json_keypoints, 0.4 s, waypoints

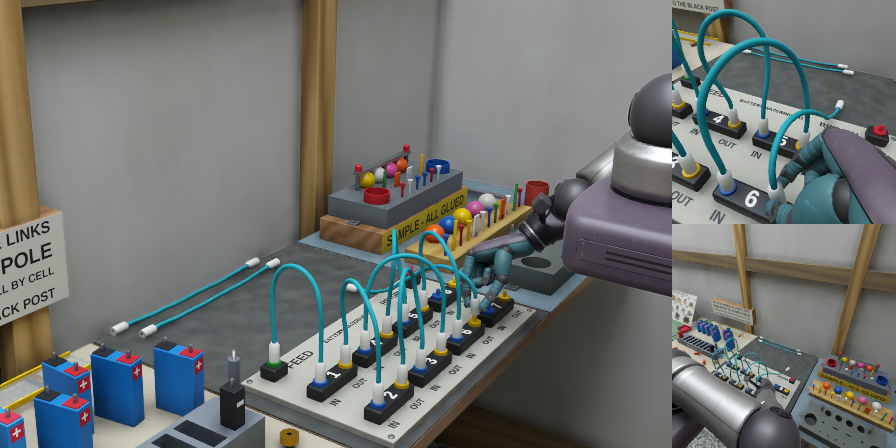R 344 -64 76, -3 53 -85, 100 7 0, 3, tips 16 35 124, 17 60 126, 7 45 63, -10 43 56, -22 42 50. Base. Camera -197 1218 714, 51 -79 -35, -83 -55 3
{"arm": {"points": [348.0, -127.9, 177.4, 332.7, -65.1, 75.6, 355.6, -63.6, 75.7], "thumb": [15.9, 34.6, 124.3], "index": [16.7, 60.0, 126.0], "middle": [6.7, 45.2, 62.6], "ring": [-10.1, 43.1, 55.6], "little": [-22.0, 42.0, 50.4]}, "base": [0.0, 0.0, 0.000]}

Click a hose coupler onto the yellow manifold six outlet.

{"arm": {"points": [343.2, -108.6, 180.3, 333.6, -67.8, 67.4, 353.5, -66.5, 67.9], "thumb": [17.9, 49.5, 119.3], "index": [17.9, 44.1, 120.0], "middle": [6.7, 45.2, 62.5], "ring": [-10.2, 43.4, 55.6], "little": [-21.7, 42.0, 50.3]}, "base": [0.7, 0.1, 0.000]}
